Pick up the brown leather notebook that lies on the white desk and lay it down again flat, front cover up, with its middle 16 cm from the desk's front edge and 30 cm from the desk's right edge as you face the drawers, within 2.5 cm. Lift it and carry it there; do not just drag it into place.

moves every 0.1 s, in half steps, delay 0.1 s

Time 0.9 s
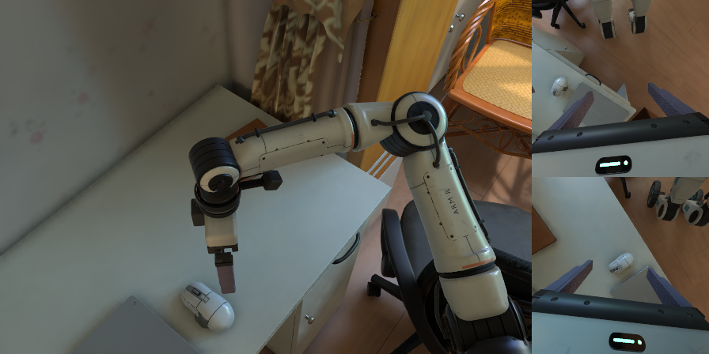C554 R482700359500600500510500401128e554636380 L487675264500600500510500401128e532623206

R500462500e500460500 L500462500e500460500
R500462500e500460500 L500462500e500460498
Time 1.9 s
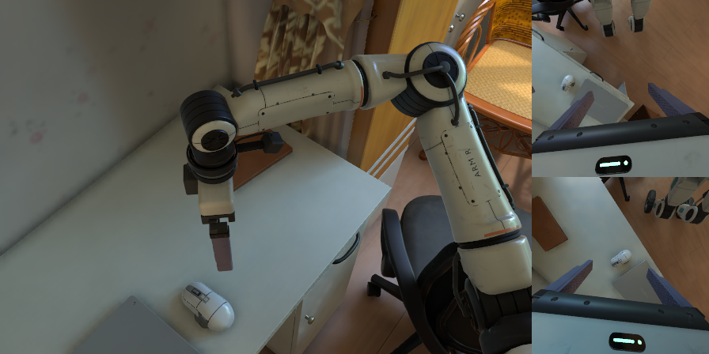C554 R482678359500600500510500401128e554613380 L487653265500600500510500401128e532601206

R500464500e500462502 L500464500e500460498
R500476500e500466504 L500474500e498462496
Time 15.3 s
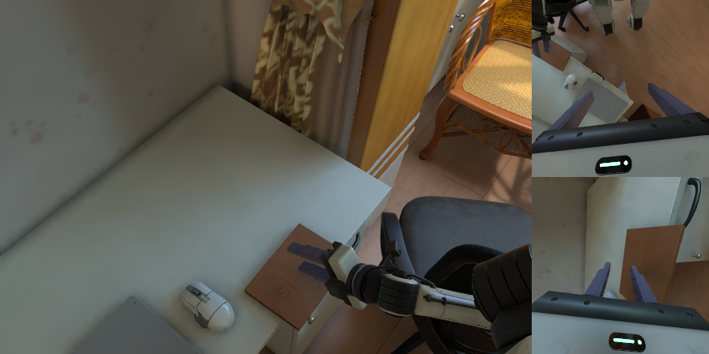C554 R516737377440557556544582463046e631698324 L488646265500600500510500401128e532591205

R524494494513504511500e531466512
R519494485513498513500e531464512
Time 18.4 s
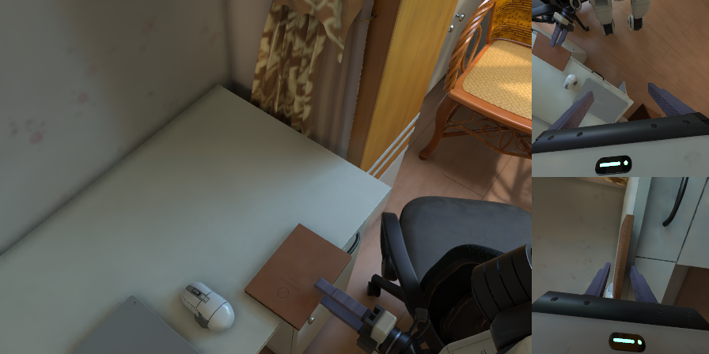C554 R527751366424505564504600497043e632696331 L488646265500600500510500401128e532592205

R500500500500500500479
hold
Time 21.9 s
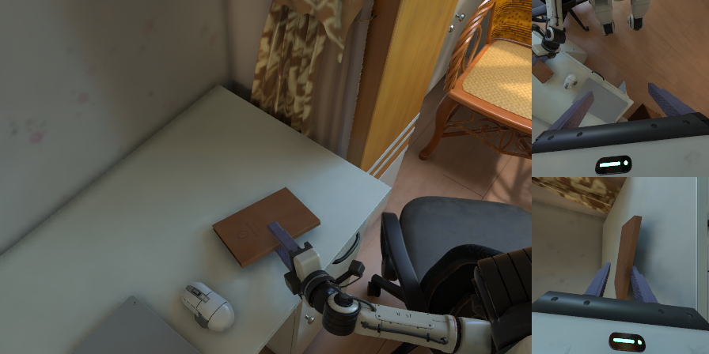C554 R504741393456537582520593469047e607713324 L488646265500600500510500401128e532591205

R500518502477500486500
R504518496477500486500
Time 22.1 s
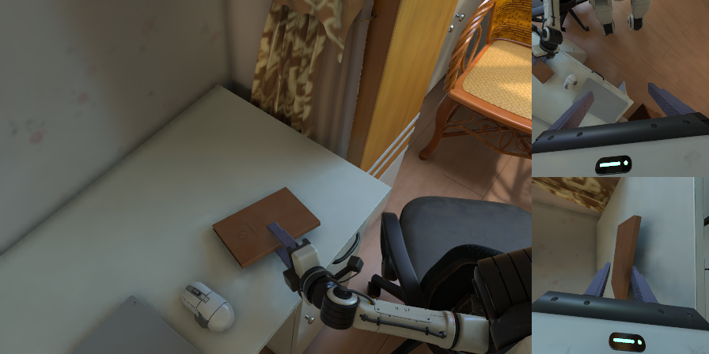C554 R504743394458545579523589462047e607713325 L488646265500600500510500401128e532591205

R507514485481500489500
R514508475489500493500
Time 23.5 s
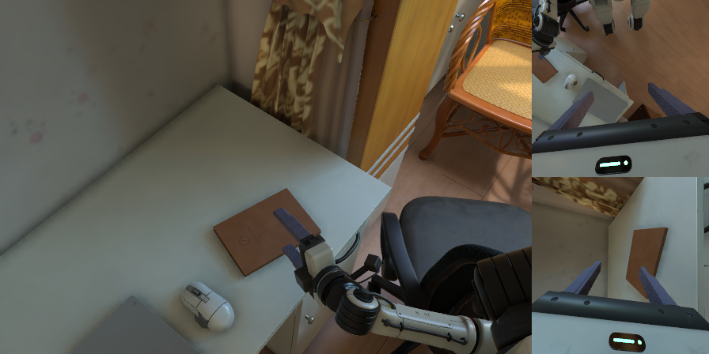C554 R508724386456538581520592467090e611711322 L488646265500600500510500401128e532591205

hold
hold
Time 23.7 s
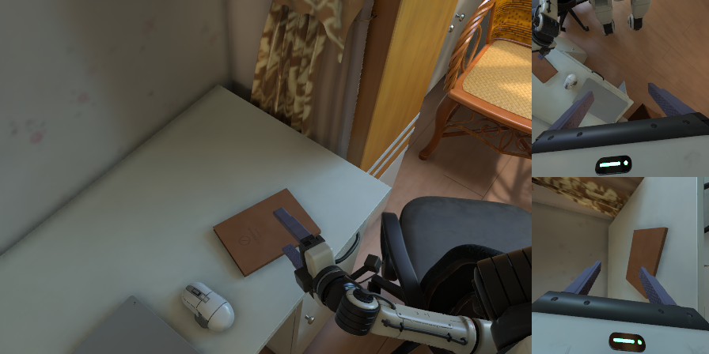C554 R508724386456538581520592467090e611711322 L488646265500600500510500401128e532591205

hold
hold
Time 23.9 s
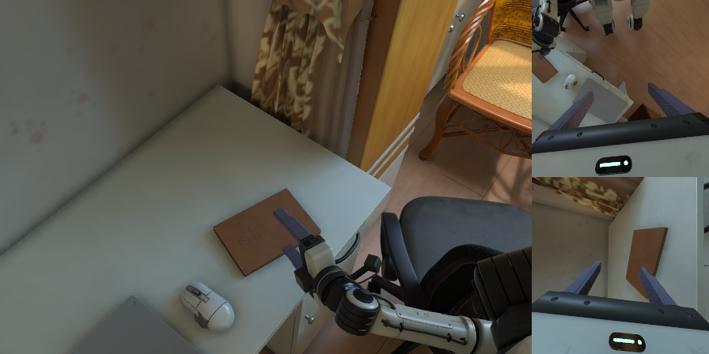C554 R508724386456538581520592467090e611711322 L488646265500600500510500401128e532591205

hold
hold
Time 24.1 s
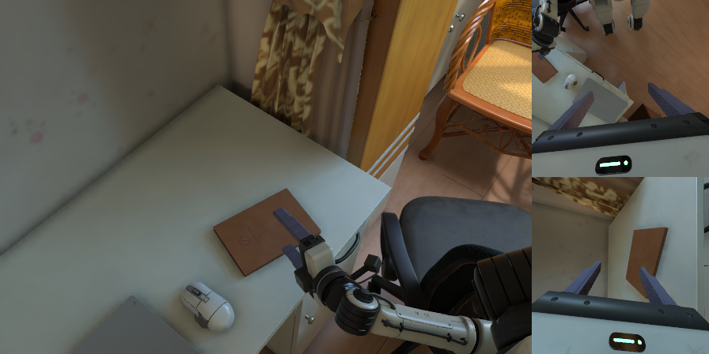C554 R508724386456538581520592467090e611712322 L488646265500600500510500401128e532591205

done
